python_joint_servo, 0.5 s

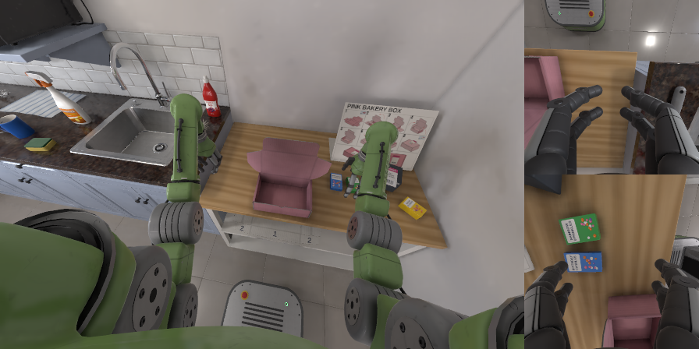R joints 9 17 53 42 59 -146 -128, 594 -282 924, 0 0 -100, -100 4 0, 125, tips 19 -70 147, 18 70 147, -18 71 147, -18 -70 147. L joints 13 -7 94 31 75 -165 -28, 509 294 1004, -1 0 -100, 0 100 0, 26, tips 18 21 147, 18 -21 147, -18 -21 147, -18 21 147. Torso joints 699. Base. Camera 113 11 1537, 59 11 -80, 17 -99 0
right.servo_j([0.163, 0.294, 0.919, 0.741, 1.026, -2.551, -2.238])
right.gripper.move(0.125)
right.move_thumb(0.019, -0.070, 0.147)
right.move_index(0.018, 0.070, 0.147)
right.move_middle(-0.018, 0.071, 0.147)
right.move_ring(-0.018, -0.070, 0.147)
left.servo_j([0.226, -0.127, 1.647, 0.544, 1.308, -2.879, -0.487])
left.gripper.move(0.026)
left.move_thumb(0.018, 0.021, 0.147)
left.move_index(0.018, -0.021, 0.147)
left.move_middle(-0.018, -0.021, 0.147)
left.move_ring(-0.018, 0.021, 0.147)
torso.move(0.699)
base.move(0.000, 0.000, 0.000)

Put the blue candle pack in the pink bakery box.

right.servo_j([0.162, 0.266, 0.950, 0.750, 1.038, -2.567, -2.224])
right.move_thumb(0.019, -0.071, 0.147)
right.move_index(0.018, 0.071, 0.147)
right.move_middle(-0.018, 0.072, 0.147)
left.servo_j([0.233, -0.154, 1.673, 0.551, 1.316, -2.883, -0.488])
left.move_index(0.018, -0.022, 0.147)
base.move(0.043, -0.023, 0.002)
